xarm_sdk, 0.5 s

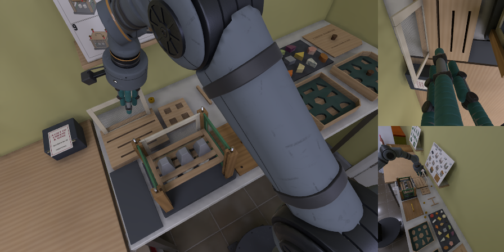R 658 289 205, 25 22 -94, -69 -64 -33, 24. Base. Camera 192 273 670, 53 -19 -82, -46 -89 -9
arm.set_servo_cartesian([658.5, 288.7, 205.2, -160.8, -0.5, -47.5])
arm.set_gripper_position(162)
base.move(0.0, 0.0, 0.0)

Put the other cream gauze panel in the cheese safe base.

arm.set_servo_cartesian([727.2, 329.5, 193.5, -152.5, 0.2, -87.7])
base.move(0.1, 0.0, 0.0)
